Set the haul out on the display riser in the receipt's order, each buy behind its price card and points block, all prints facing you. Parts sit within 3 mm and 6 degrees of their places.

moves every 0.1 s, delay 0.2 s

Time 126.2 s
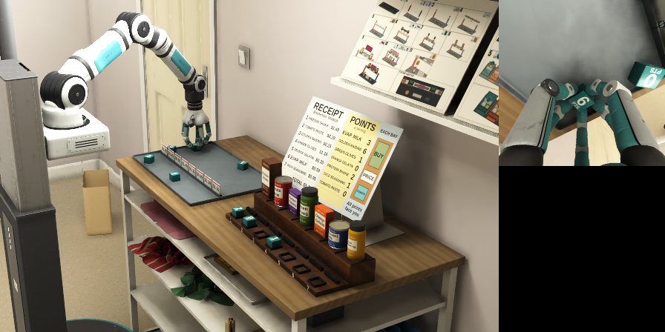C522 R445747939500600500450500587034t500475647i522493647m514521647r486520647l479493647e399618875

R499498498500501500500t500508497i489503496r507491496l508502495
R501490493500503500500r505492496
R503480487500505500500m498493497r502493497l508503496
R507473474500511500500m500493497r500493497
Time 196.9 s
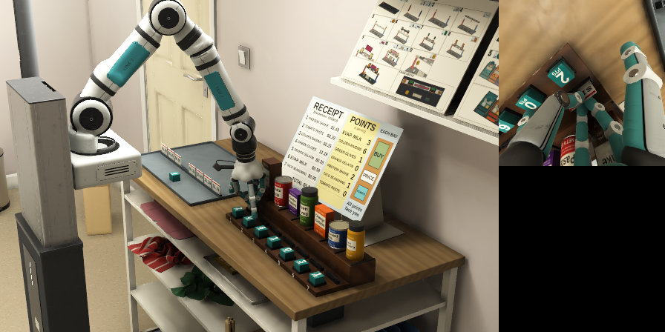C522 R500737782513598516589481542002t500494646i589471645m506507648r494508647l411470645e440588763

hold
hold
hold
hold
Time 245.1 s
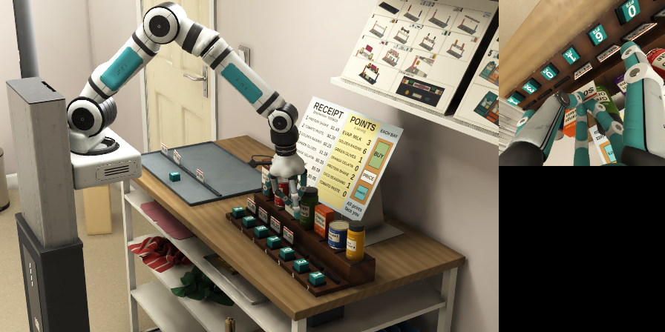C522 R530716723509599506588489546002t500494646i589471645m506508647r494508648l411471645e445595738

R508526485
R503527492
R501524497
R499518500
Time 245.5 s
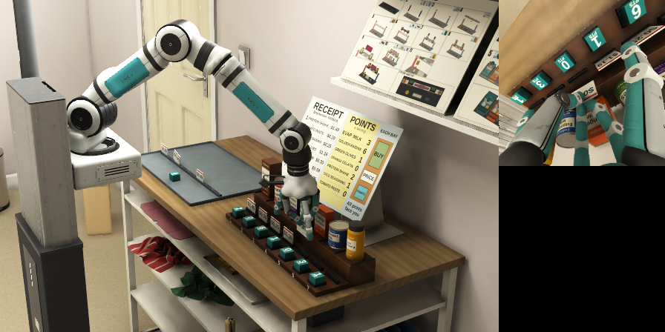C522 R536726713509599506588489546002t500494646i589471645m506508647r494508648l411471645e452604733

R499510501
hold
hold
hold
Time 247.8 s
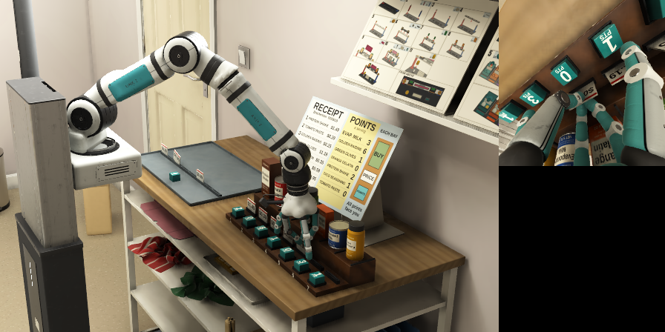C522 R535739713511599504589489545002t500494646i589471645m506508647r494508647l411471645e455608732

hold
hold
Rt500506497m494494496r505495497
Rt500502499m498498499r502498499
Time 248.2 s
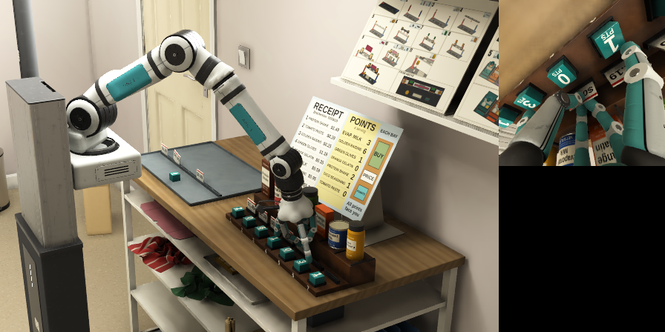C522 R535739713520598510587478544002t500494646i589471645m506508647r494508647l411471645e454607730

Rt500499500m501500500r500500499
Rm501500499r500500499
Rt500499500m501500499r500500499
Rt500499500m500501500r499501500
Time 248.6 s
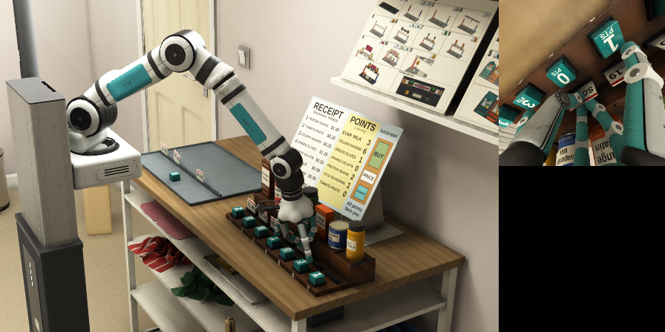C522 R536739713520598510587478544004t500493646i589471645m507510648r493510648l411471645e454607730

Rt500496500i502499499m501502500r498502500l498499499
Rt500493500i509497495m502503500r498503500l492497496
Ri514495492m501502499r499502499l487496493
Ri514495491m501501499r500501499l485495491
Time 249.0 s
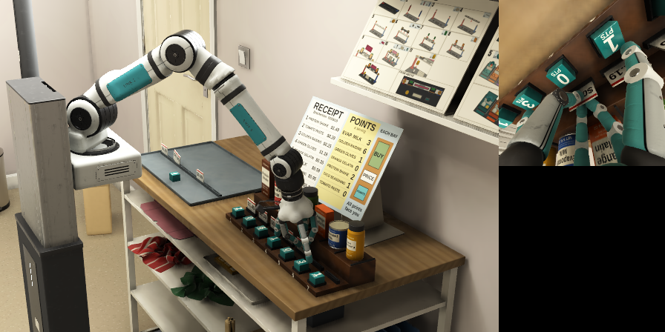C522 R536739713519598510587478544010t500489646i591471644m508511647r492511647l409470644e454607730

R499497500i513496491l486496490
R499490500i511497491l488496491
R499481501i508497493
R498471502
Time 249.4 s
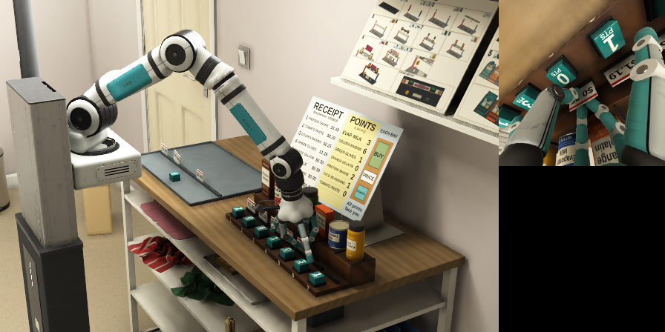C522 R535738713519598510587478544014t500485646i608465634m509512646r491512646l392465633e453606730

R496465505
R493464511i501500499l499500499
R489467518
R484472527499500501500
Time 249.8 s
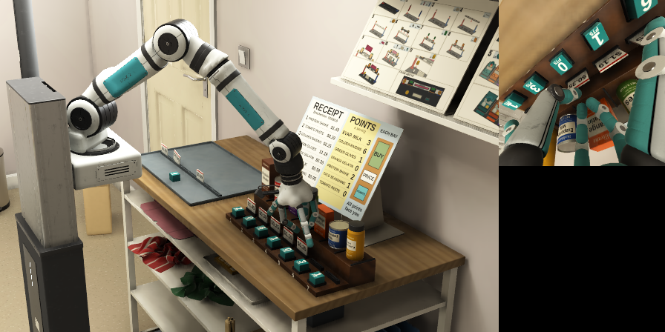C522 R534724715520598510587478544014t500485646i612463630m509512646r491512646l388463630e447598733

R479477536
R473483546
R470488552500499501500
R468493555
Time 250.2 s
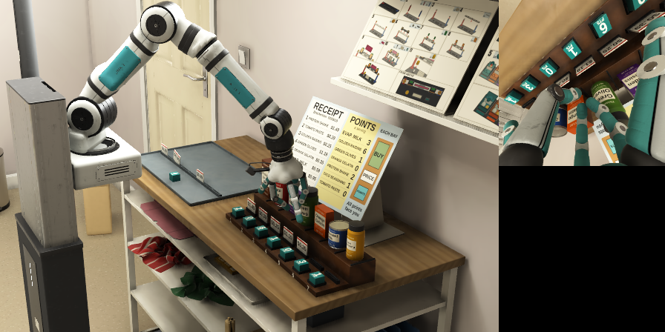C522 R525714731519598509587479544014t500485646i612464629m509512646r491512646l387463629e437587742

R468496555
R468498555500499501500
R468499555
R468500555
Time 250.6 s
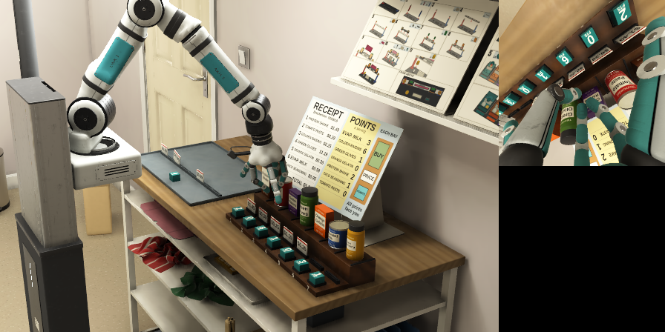C522 R511713755518598508587480545014t500485646i612464629m509512646r491512646l387463629e427580752

R468501554501500501500
R469502554500499502500
R469503555
R469503555
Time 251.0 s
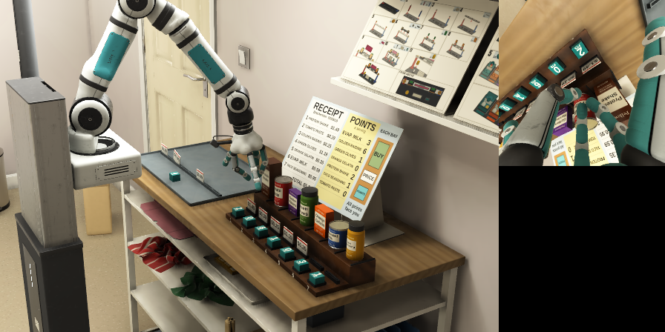C522 R497713779517598507587482546014t500485646i612464629m509512646r491512646l387463629e420576761

R468504554501500501500
R468504554
R469504555501499501500
R469504555
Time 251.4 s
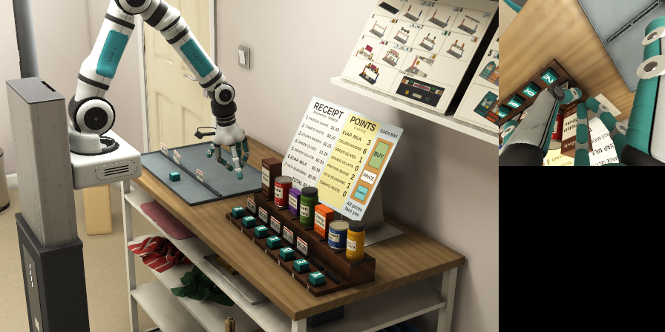C522 R483715804516598507587483546014t500485646i612464629m509512646r491512646l387463629e415575769

R469505554500499501500
R469505554
R470506555501500502500
R470506555501500502500
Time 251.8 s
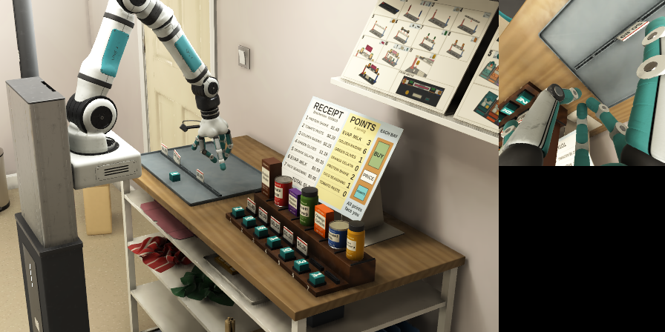C522 R469718828515599506587484547014t500485646i612464629m509512646r491512646l387463629e412577780

R469506554
R469505554500499501500
R469506554
R470506554
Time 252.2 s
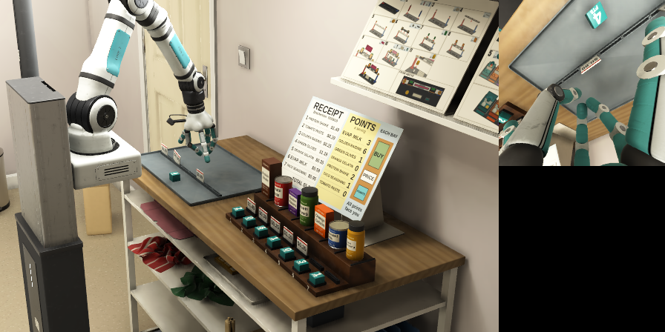C522 R455721853514599506587485547014t500485646i612464629m509512646r492512646l387463629e410582793

R470506554501499501500
R469506554501499502500
R469507554
R469507554
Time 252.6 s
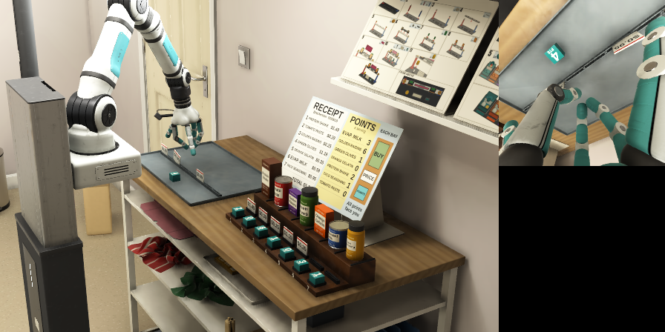C522 R442724877512599506587486548014t500485646i612464629m509512646r492512646l387463629e407589806

R469507553500500501500
R471507551
R473507548501499501500
R476506542501499501500
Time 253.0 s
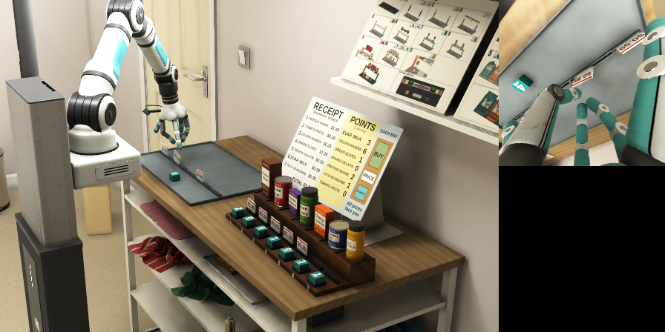C522 R428727901511599505587488548014t500485646i612464629m509512646r491512646l387463629e402601820

R479506536
R482506529
R486506522
R491507515
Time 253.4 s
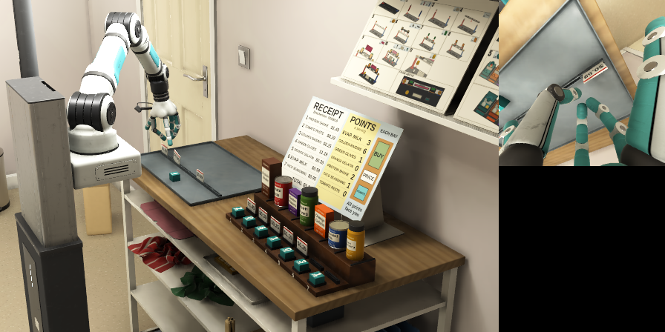C522 R418731918511599505587488549014t500485646i612464629m509512646r492512646l387463629e398613830

R495507508
R497504503
hold
hold
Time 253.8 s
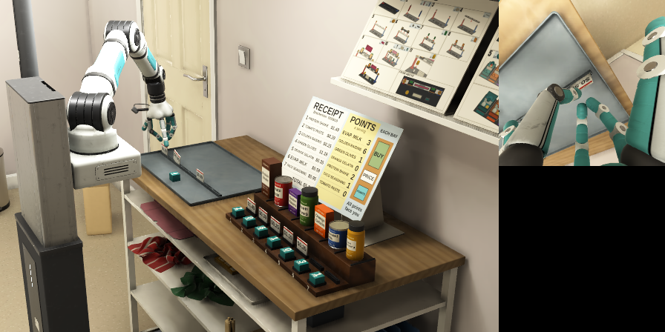C522 R416734923510599505587488549014t500485646i612464629m509512646r492512646l387463629e396618833

hold
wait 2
R501498497
hold
hold
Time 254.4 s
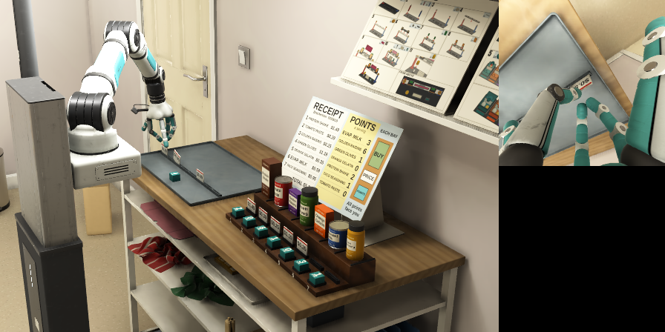C522 R416734923510599506587488549014t500485646i612464629m509512646r492512646l387463629e397618833

hold
R499504499500500501500t500498500m501501500r499501500
R499508499
R500512499
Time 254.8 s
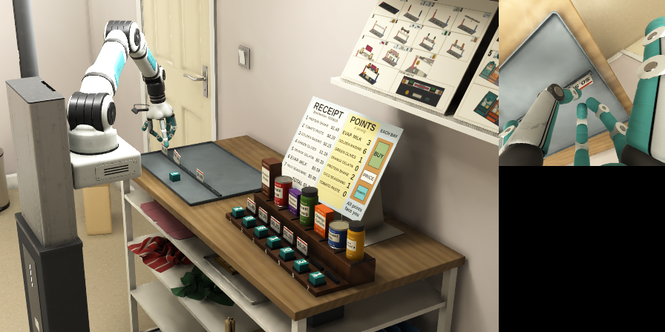C522 R416735923510599506587489549014t500485646i612464629m509512646r491512646l387463629e397618833

R500513499
R500512498
R499507498
R499503498
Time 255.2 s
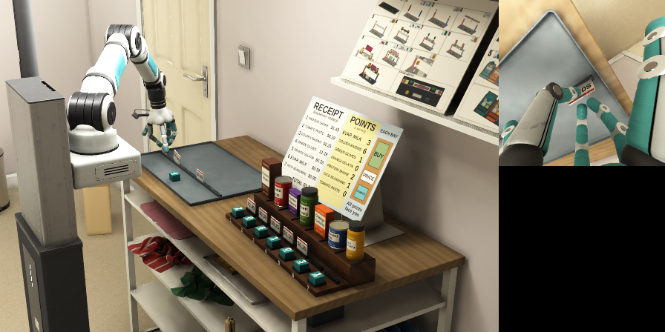C522 R416740923509599505587489549017t500483646i612464629m510513646r491513646l387463629e397622834

hold
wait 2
R500499499t500503500m498498500r502497500
Rt500505500m497497500r503496500
Rm497496500
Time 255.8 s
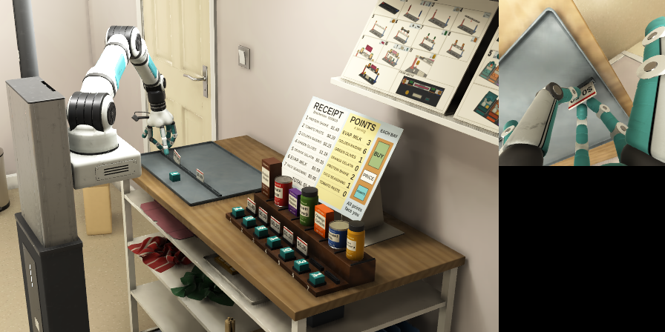C522 R416742923510599506587489549017t500483646i612464629m510513646r491513646l387463629e397622835

Rt500505500m497496500r503496500
Rt500505500m497496500r503496500
Rt500505500m497496500r503496500
Rt500505500m496495501r505494502
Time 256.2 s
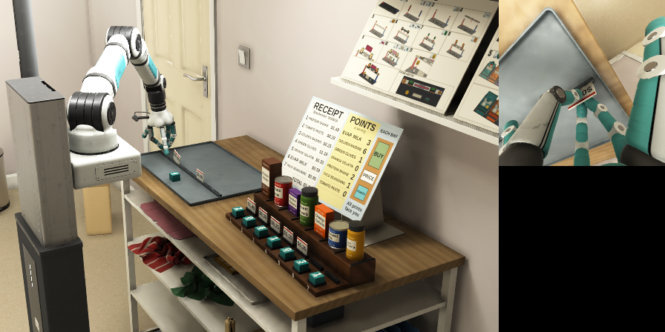C522 R416742923509599506587489549007t500489647i612464629m507509647r493509647l387463629e397622835

Rt500501500m495494502r503496501
Rt500504497i499500501m496496496r504496495l501500501
Rt500507495i496501504m495494493r506493491l506502505
Rt500510494i494502505m494493491r507492490
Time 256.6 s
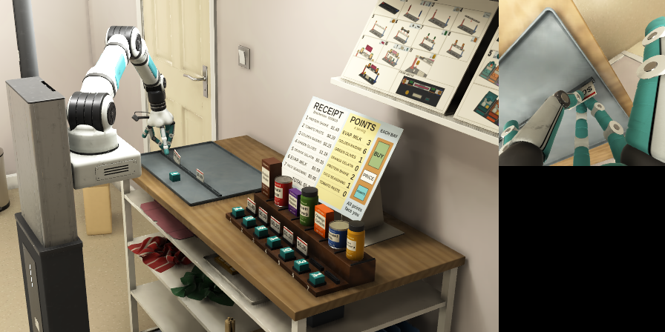C522 R416741923510599506587489549003t500492648i612464629m507508651r493508652l387463629e397622835

Rt500508495i494502505r506493492l506502505
Ri494502505l506502505
Ri494502505l506502505
R500497498i494502504l506502504
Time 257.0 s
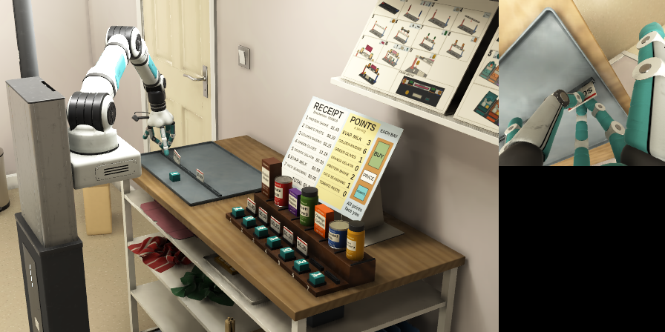C522 R416742923509599506587489549002t500494646i607465634m506508647r494508648l393465634e397622835

R500496498i494502504l506502504
R500491497i494502504l506502504
R501484495i493502504r506492495l507502504
R505477489i493502504l507502504
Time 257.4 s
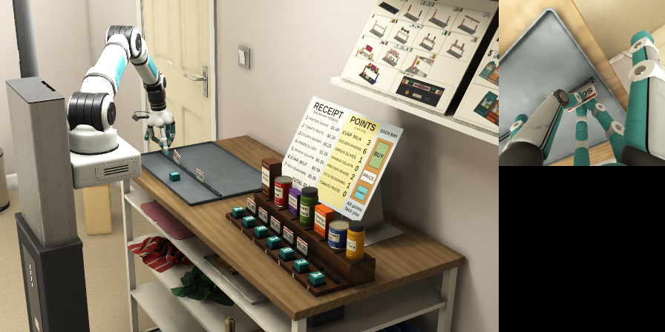C522 R416741922509599506587489549002t500494645i600468639m506508647r494508648l400468639e397621834

R511472479
R518470468i495502502l505502503
R523472457
R527475449
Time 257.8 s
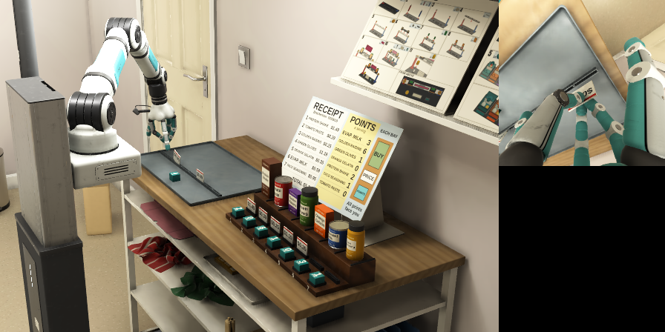C522 R419731916510599506587489549002t500494645i593470643m506508647r494508648l407470643e399609827

R530478443
R532481441499501500500
R532484441
R532486441
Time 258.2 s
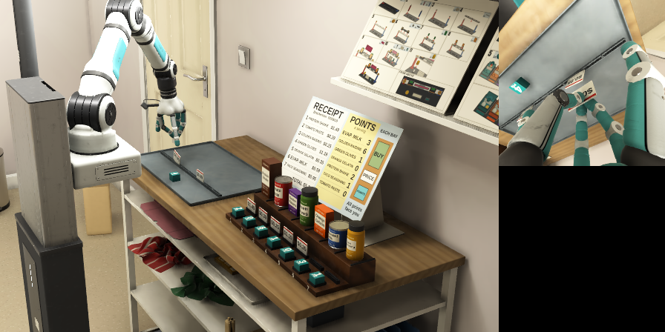C522 R432721894509599506587489549002t500494645i590471645m506508647r494508648l410471645e404592811

R533487440
R533489439
R533491439t500507496i499500501m493492494r505493495
R533492440
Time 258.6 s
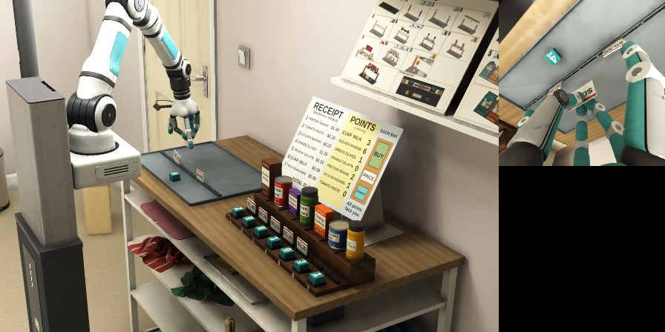C522 R447715868509599506587489548002t500494645i590471645m506508647r494508648l410471645e407582795

R533492440499501500500
R533493439
R533494439
R533495439
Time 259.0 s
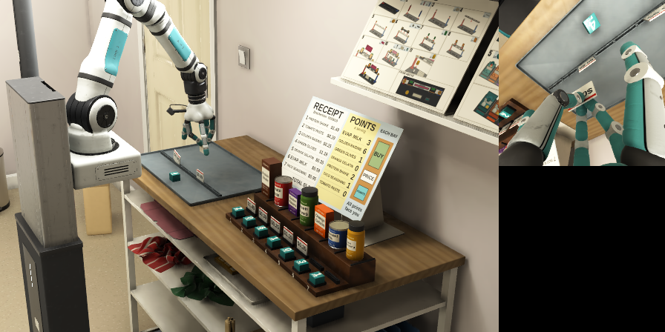C522 R462712842509599506587489548002t500494645i589471645m506508647r494508648l410471645e410577781

R534496440
R534497440
R534498439499501499500
R534499438
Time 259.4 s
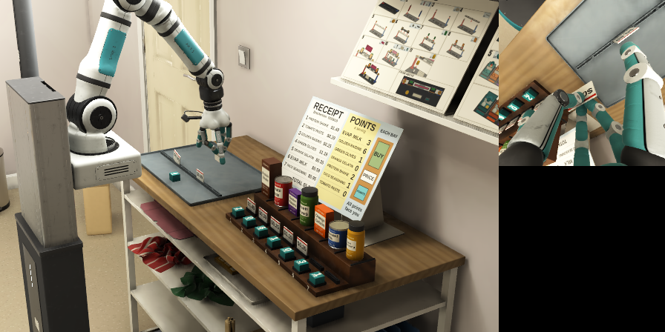C522 R477710815509599506587489547002t500494645i589471645m506508647r494508648l410471645e412575771

R534499439r505494496
R534500439
R534501439
R534502439
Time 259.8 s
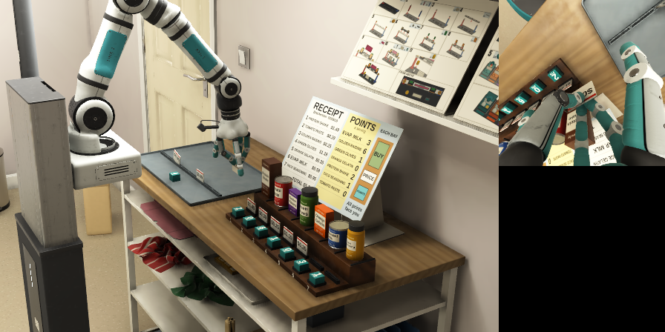C522 R491710789509599506588489547002t500494645i589471645m506508647r494508648l410471645e418576763

R534502439
R534503439499501499500
R534504439
R534506439
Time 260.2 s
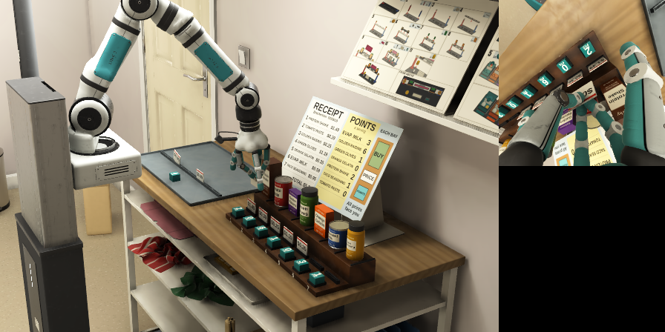C522 R506711762509599506588489547002t500494645i589471645m506508647r493508648l410471645e427580754

R534507440
R534509440
R534510440500501500500
R533513441
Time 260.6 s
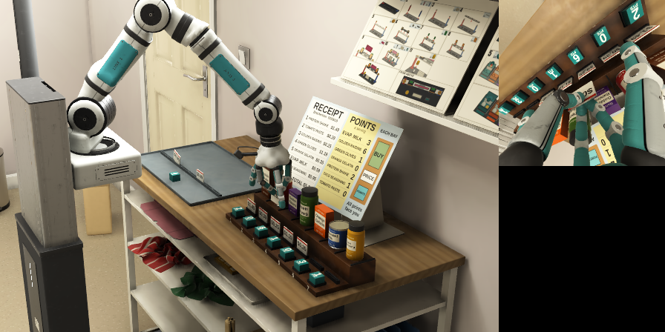C522 R521714736510599506588489546002t500494645i589471645m506508647r493508648l410471645e439588744

R531515443
R528517449t499508495m493492494
R524519456
R519521465
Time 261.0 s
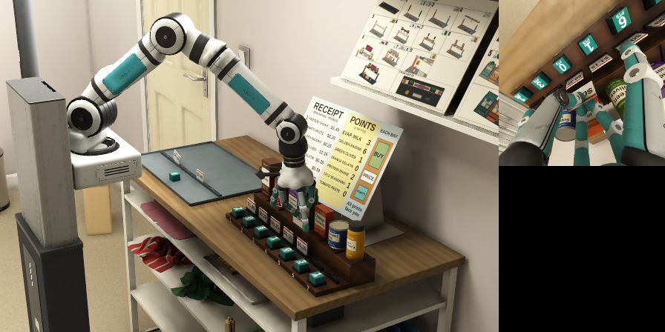C522 R536720711509599506588489546002t500494645i589471645m506508647r493508648l410471645e451602732

R514521474499501499500
R509519484
R504517492
R500511497
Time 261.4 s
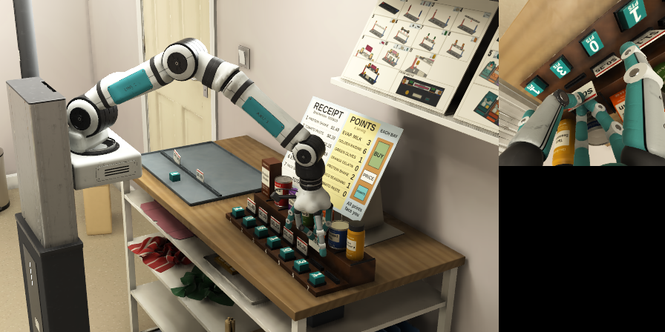C522 R544729696509599506589489545002t500494645i589471645m506508647r493508648l410471645e457615725

R499504500
hold
hold
hold
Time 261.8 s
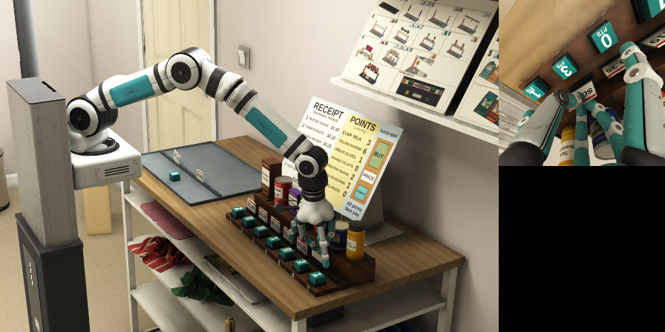C522 R545734695510599505589489545002t500494645i589471645m506508647r493508648l410471645e458617724

hold
hold
R498498501
hold
R498499501
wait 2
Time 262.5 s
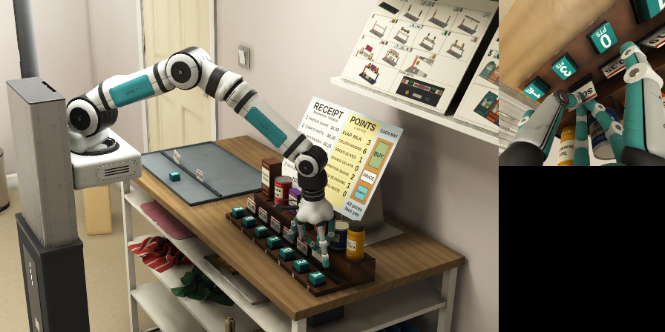C522 R545734695510599505589489545002t500494645i589471645m506508647r493508648l410471645e458617724

R498499501
R497501501
R497504501
R498506501
R499506500t499508495m492491493r506494496
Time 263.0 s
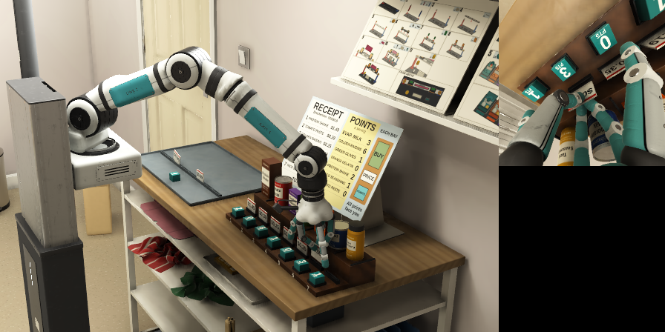C522 R544734696510599505589489545002t500494645i589471645m506508647r493508648l410471645e458617724

R499505500
R499504500
R499505501501499499500t499508496
R498503501503499494500t499508495
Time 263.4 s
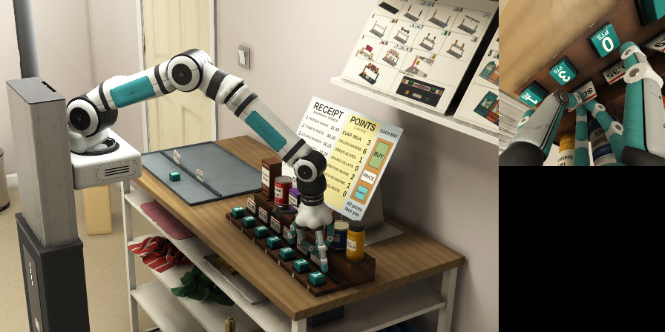C522 R544738696510599505589489545002t500494645i589471645m506508647r493508648l410471645e459619724

R497502500504500490500t499507496m495492495r507491494
R497499499503501493500
Rt499507496m494492494r508492494
hold
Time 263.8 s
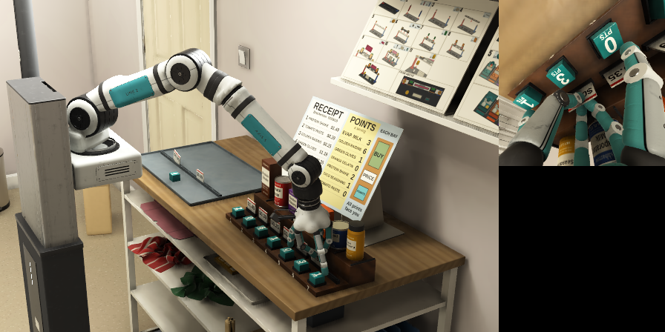C522 R544739696519598509587479545002t500494645i589471645m506508647r494508648l410471645e457617722

hold
Rt499505497m495493496r506494496
Rt500502499m498498499r502498499
Rt500499500m500501500r499500500
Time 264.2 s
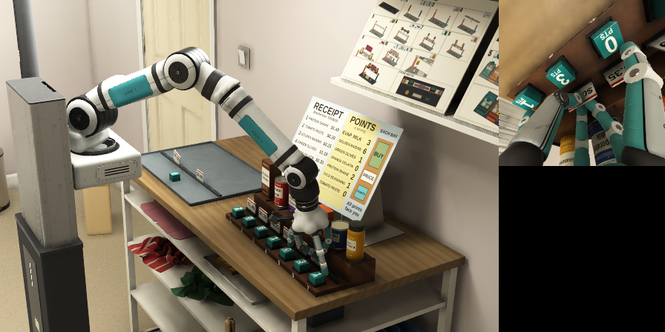C522 R544739696519598510587478544002t500494645i589471645m506508647r494508648l410471645e457617722

hold
Rm501500499r500501499
Rt500499499m501501499r500501499
Rt500497500m502502500r499502500
Rt500494500i508497496m502503499r498503499l495498497
Rt500494501i513496492m501502500l484494490
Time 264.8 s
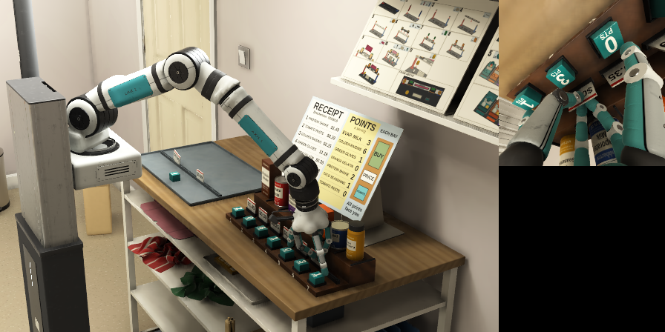C522 R544739696519598510587478544006t500492645i589471645m508510647r493510648l410471645e457617722

Rt500496501i513496492r499501499l483494489
R499498501i513496491l486495491
R498491502i511496492l490497492
R497481503i509497493m499499500l494498494
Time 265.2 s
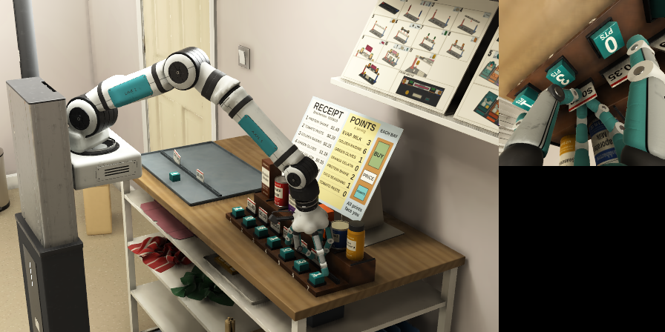C522 R544739696519598510587478544014t500486646i600468639m509512647r491512647l396466637e457617722

R494473509i507498494
R490468516l497499497
R484467528
R478468538
